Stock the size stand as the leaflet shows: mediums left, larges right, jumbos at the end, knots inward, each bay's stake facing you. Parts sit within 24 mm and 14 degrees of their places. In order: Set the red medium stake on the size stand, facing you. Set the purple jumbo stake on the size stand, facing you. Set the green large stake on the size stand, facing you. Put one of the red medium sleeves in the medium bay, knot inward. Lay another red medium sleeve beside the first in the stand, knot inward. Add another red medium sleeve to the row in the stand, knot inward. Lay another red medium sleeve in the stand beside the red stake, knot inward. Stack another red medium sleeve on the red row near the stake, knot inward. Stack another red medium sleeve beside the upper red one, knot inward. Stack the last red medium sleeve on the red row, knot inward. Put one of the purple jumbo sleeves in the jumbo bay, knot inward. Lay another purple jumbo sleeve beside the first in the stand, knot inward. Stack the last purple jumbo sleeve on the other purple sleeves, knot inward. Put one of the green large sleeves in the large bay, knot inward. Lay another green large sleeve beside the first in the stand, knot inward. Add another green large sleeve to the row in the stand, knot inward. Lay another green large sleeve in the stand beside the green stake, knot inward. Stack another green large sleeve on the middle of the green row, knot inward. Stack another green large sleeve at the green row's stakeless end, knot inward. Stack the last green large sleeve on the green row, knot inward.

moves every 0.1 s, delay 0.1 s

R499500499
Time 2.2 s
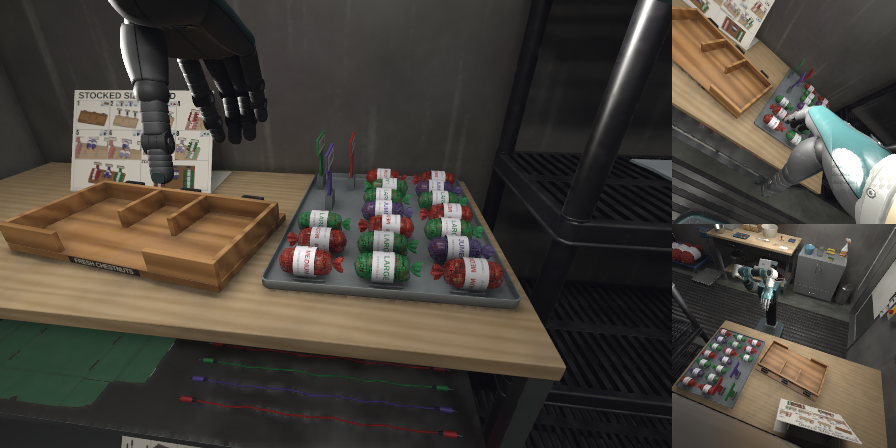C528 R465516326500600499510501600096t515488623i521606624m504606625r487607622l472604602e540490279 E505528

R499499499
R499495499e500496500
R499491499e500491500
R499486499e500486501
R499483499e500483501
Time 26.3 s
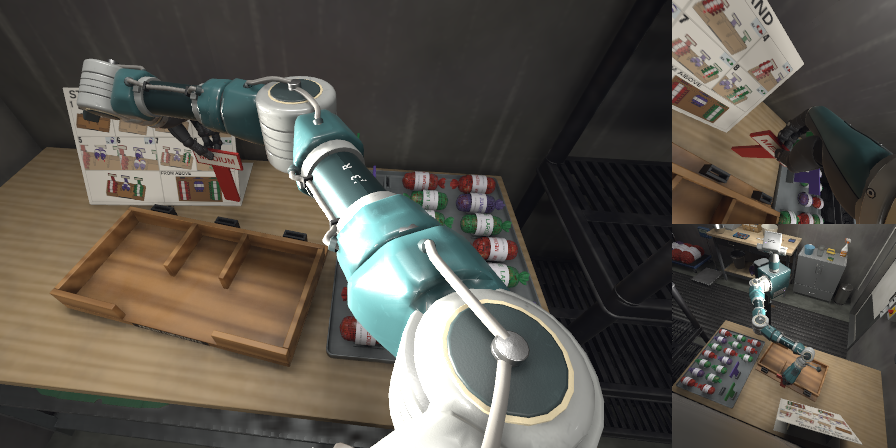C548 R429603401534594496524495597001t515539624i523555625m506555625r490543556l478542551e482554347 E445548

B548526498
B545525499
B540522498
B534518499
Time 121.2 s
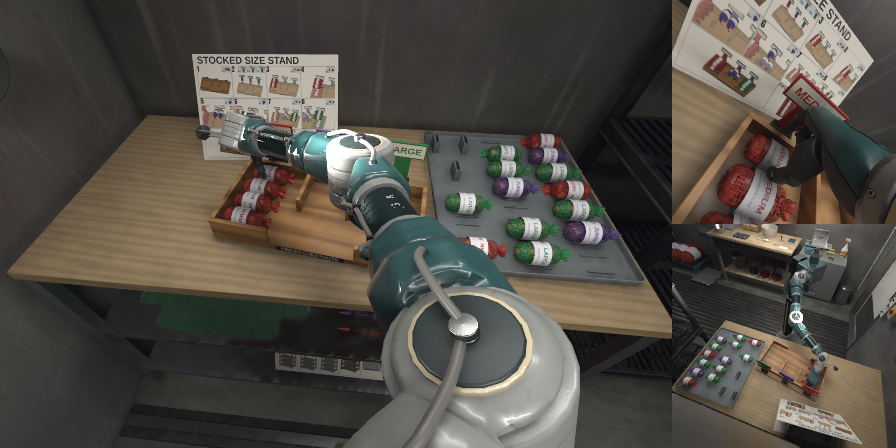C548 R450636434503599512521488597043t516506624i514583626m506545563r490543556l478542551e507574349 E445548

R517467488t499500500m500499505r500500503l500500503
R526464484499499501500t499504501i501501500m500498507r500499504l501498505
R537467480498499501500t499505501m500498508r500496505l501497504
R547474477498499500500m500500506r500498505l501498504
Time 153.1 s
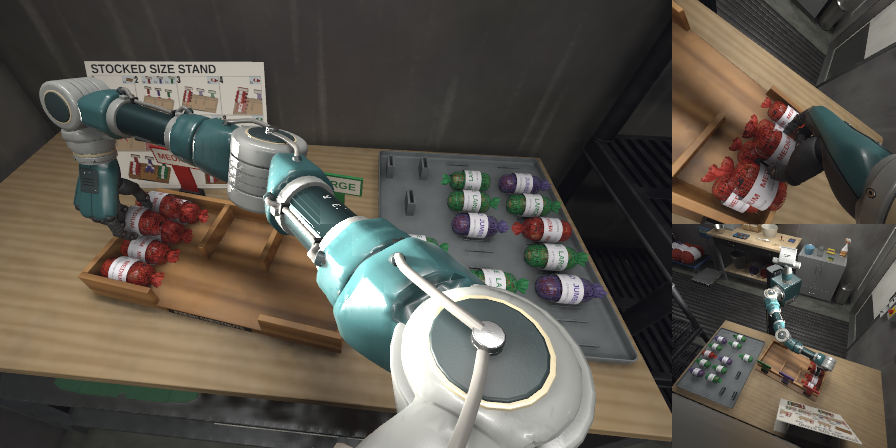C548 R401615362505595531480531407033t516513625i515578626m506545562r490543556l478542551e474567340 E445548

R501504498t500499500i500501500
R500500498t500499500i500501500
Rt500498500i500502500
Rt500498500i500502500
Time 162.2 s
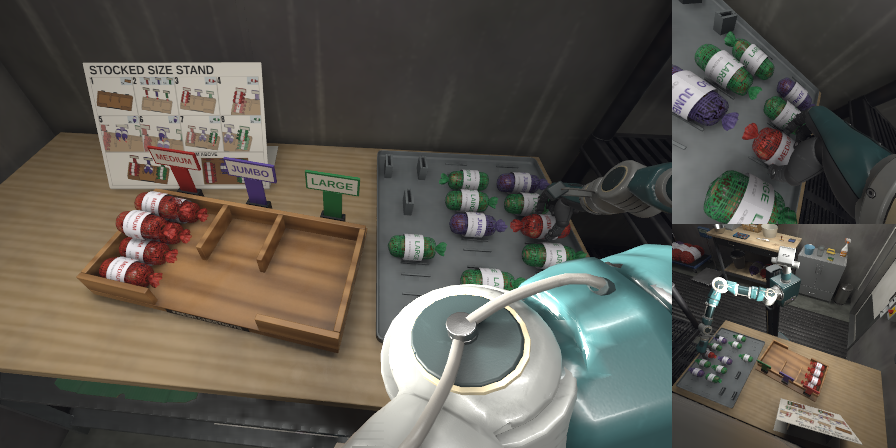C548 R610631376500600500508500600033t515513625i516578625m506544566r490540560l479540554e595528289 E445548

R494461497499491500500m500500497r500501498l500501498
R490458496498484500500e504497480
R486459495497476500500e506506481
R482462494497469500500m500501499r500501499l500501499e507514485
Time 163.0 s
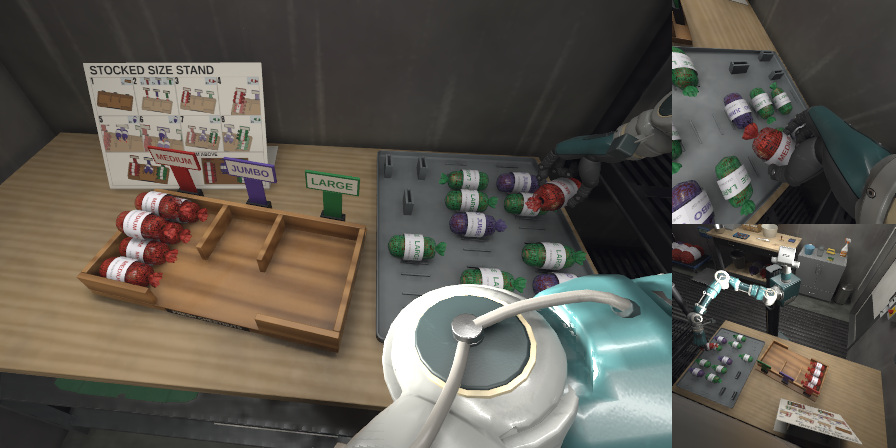C548 R599602372505600495445507583033t515513624i516578625m506545563r490542556l478542551e597530278 E445548

R463476489496462498500e498500514
R456482487497465497500e496493513
R447489484498467497500
R440494482498469497500
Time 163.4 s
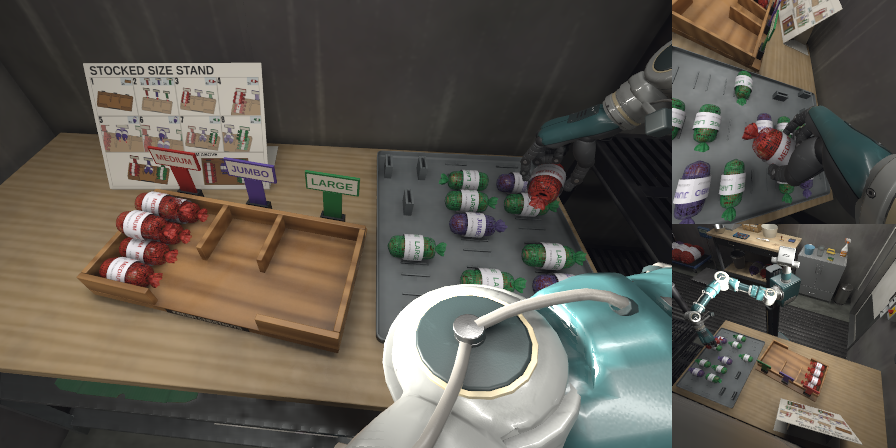C548 R585593367512599495411513544033t515513624i516578625m506545563r490542556l478542551e596527281 E445548

R436498481498471498500
R435499481499471498500
R435500482499472498500e495496518
R434499482500473497500
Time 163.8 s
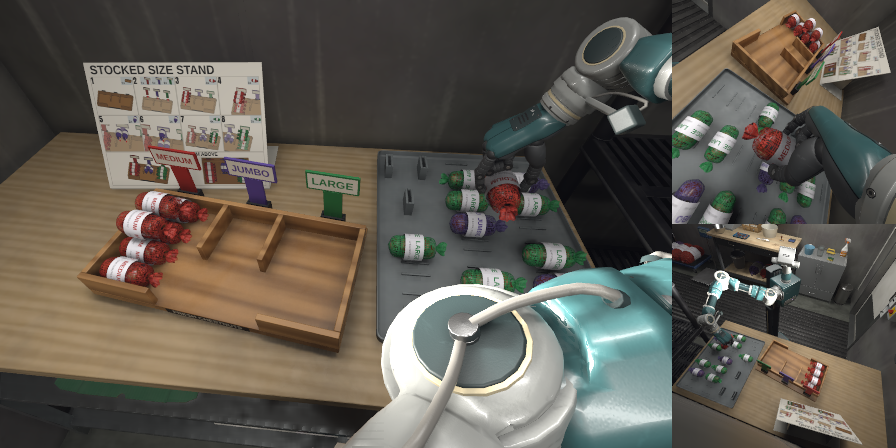C548 R560592359517599500402517504033t515513624i516578625m506545563r490542556l478542551e595526285 E445548

R434500482500474497500
R434499483500476498500
R434500486500478499500
R433500488501481499500
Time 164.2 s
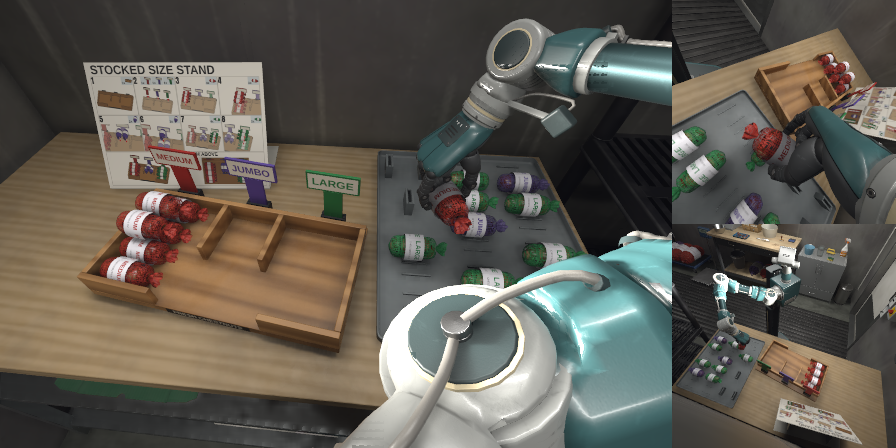C548 R534592353520598507407521469033t515513624i516578625m506545563r490542556l478542551e592525298 E445548

R433500489501482499500
R433499489501483499500
R433499489501483499500
R433500490501484499500
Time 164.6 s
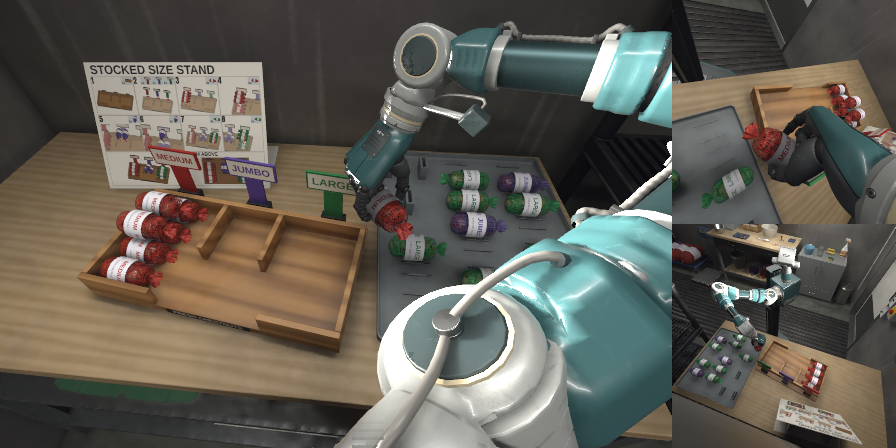C548 R507592349520597513418524447033t515513624i516578625m506545563r490542556l478542551e582532319 E445548

R433500491501485499500
R434500492501485499500
R433499493501485499500
R433499494501486500500
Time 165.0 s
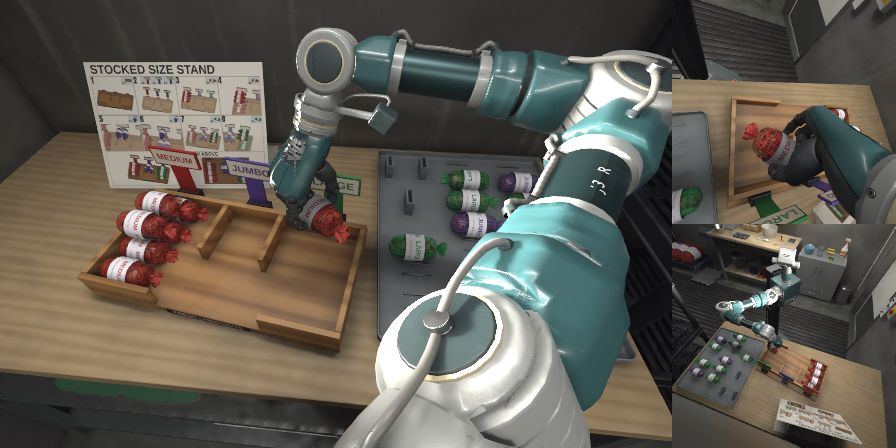C548 R481592346518597518432526431033t515513624i516578625m506545563r490542556l478542551e560552341 E445548

R433499495501487500500e421546530
R433499496501487500500e422533520
R434499497502487499500e421521513
R434500497502487499500
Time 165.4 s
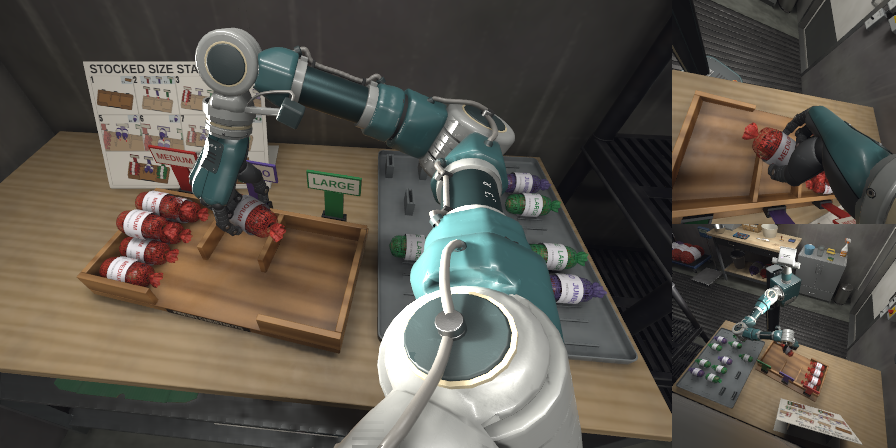C548 R454592345515596522446527420033t515513624i516578625m506545563r490542556l478542551e528568351 E445548

R435501498502487500500
R436504498501487500500e434499495
R437508500501488500500e438490492
R438511502502489500500e440490487
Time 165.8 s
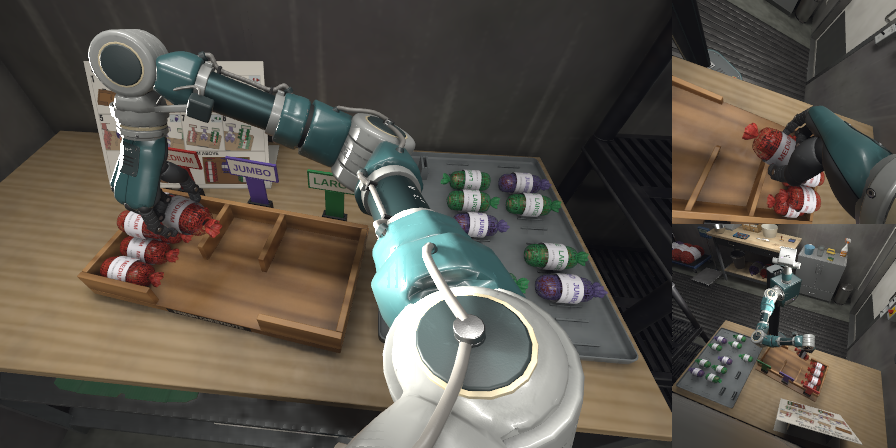C548 R428594345512596526462529412033t515513624i516578625m506545563r490542556l478542551e500568350 E445548

R442516503502490500500e443493483
R447519503502491501500
R458519503501492501500
R469516502501494501500
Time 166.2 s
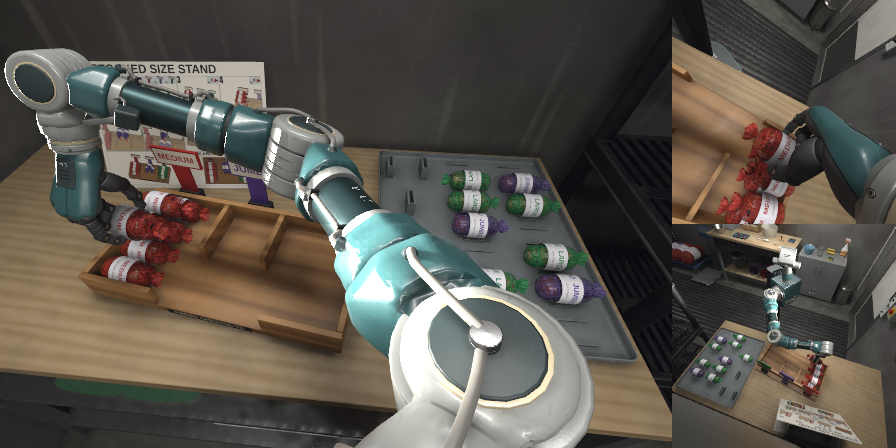C548 R405600347509595529474531408033t515513624i516578625m506545563r490542556l478542551e479565342 E445548

R482512502
R491508501501498501500
R497504500
hold
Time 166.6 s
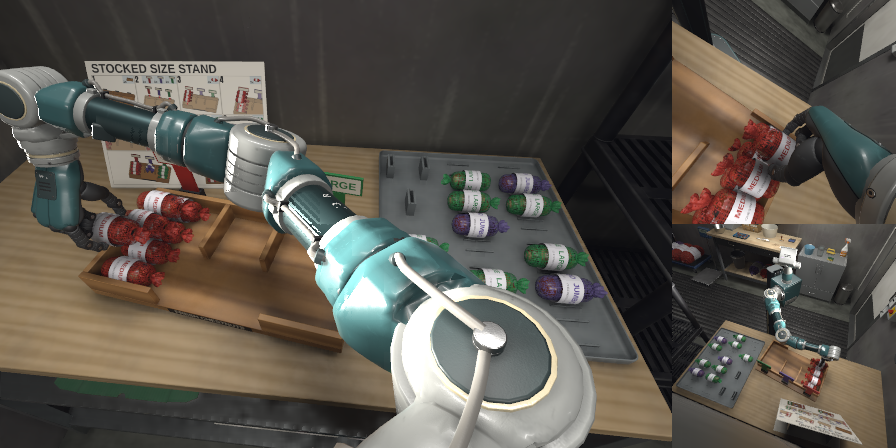C548 R397605349507595530479531407033t515513624i516578625m506545563r490542556l478542551e473565339 E445548

hold
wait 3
R502498497
R503498497t502518497i501482497
hold
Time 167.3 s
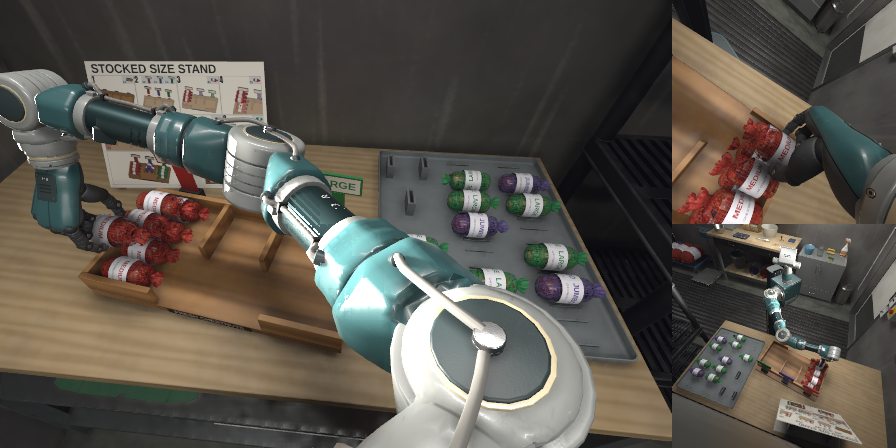C548 R397605348507595530478531407033t515513624i516578625m506545563r490542556l478542551e474566340 E445548

R501499498
hold
hold
R501504498500500501500
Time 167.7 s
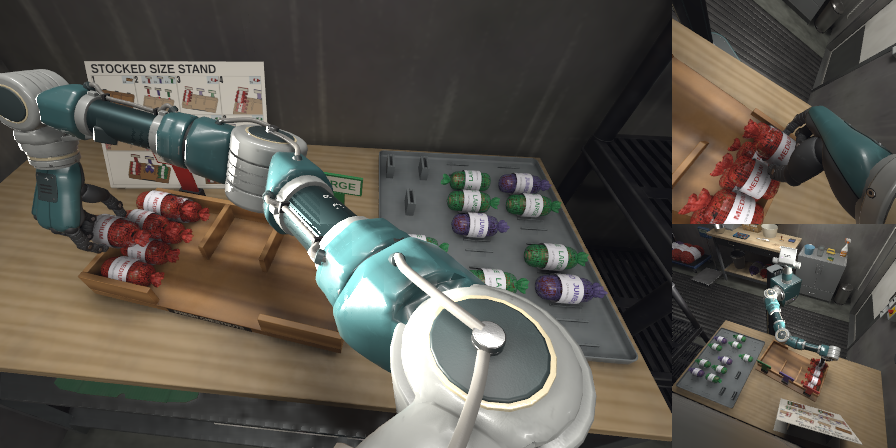C548 R398605348507595530478531407033t516514624i515578625m506545563r490542556l478542551e474566340 E445548

R501511498501500502500
R501519498501500502500
R500523498501500502500
R500522498
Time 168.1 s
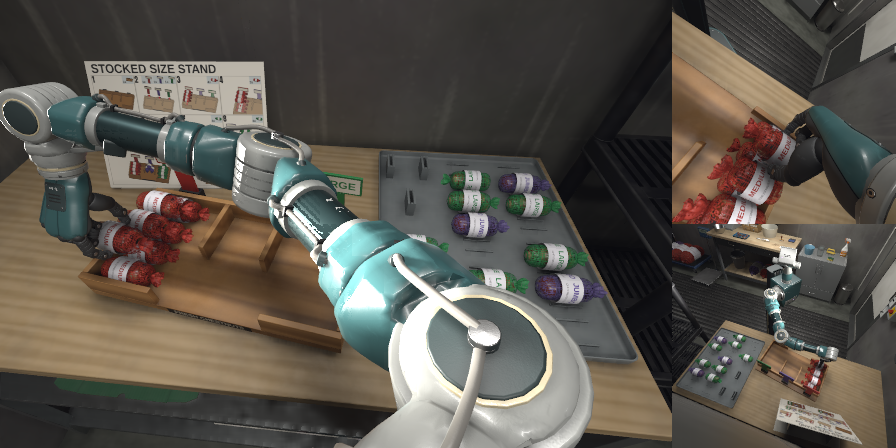C548 R398612348505595531478531408033t516514624i515578625m506545563r490542556l478542551e475570340 E445548

R501517499500500501500t500516498i501484498
R501510499t500507499i501493499
R501504498t500499500i501500500
R501503498i500501500
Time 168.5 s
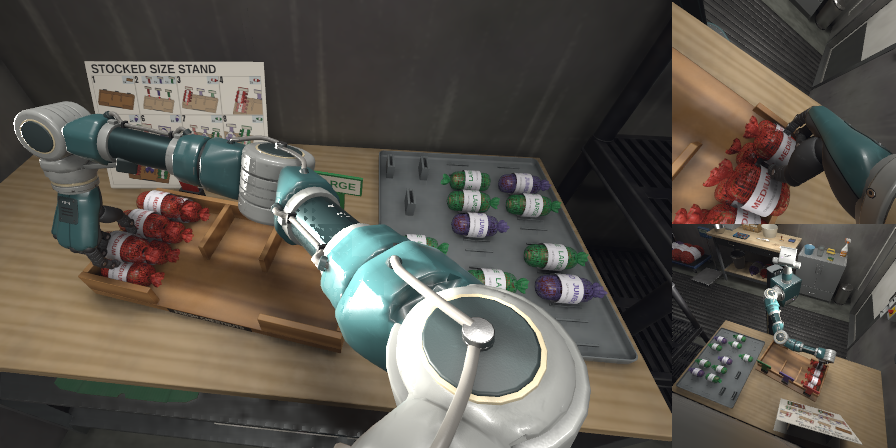C548 R397617348504595531477531408034t516512624i515578625m506545563r490542556l478542551e476572340 E445548

R501503499t501499500i500502500
Rt501499500i500503500
Rt501498500i500504500
hold
